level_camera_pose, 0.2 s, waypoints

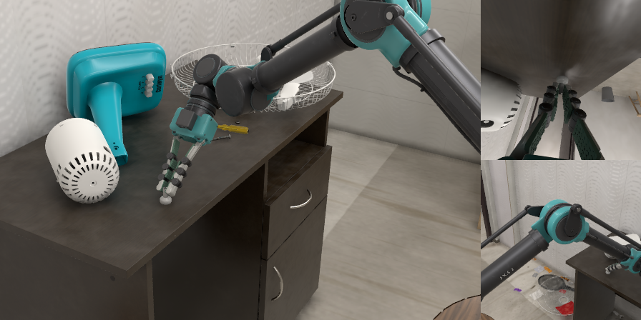R -129 677 1191, -35 71 -62, 87 0 -49, 9. Camera 712, 1 46 89, 100 -3 0
R468669548465571438587500451009

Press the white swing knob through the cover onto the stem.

R468669548465571438587500451007
